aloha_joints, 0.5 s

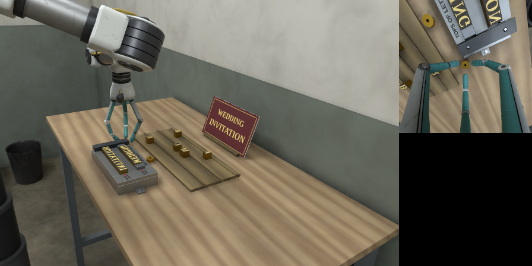R joints 68 23 -102 109 63 -78 -33, 446 23 39, 0 0 -100, -57 82 0, 36, tips 0 -25 199, 21 12 199, -21 12 199. Torso joints 534. Base. Camera 78 -1002 529, 51 76 -40, 84 -54 3
[1.180, 0.397, -1.782, 1.907, 1.098, -1.369, -0.579, 0.21, 0.000, -0.025, 0.199, 0.021, 0.012, 0.199, -0.021, 0.012, 0.199, 0.534, 0.000, 0.000, 0.000]

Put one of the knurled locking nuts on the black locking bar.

[1.163, 0.391, -1.794, 1.883, 1.077, -1.350, -0.591, 0.21, 0.000, -0.025, 0.200, 0.022, 0.012, 0.199, -0.021, 0.012, 0.200, 0.534, 0.000, 0.000, 0.000]
